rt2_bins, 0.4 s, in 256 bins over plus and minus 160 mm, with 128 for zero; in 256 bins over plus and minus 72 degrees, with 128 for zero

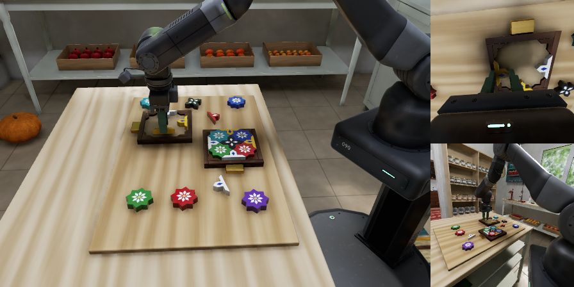R 568 -391 58, 0 0 -100, -46 -89 0, 30. Base. Camera 839 335 566, -42 -68 -60, -86 51 1

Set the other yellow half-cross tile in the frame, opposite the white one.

0 128 128 121 128 128 128 255 128 128 128
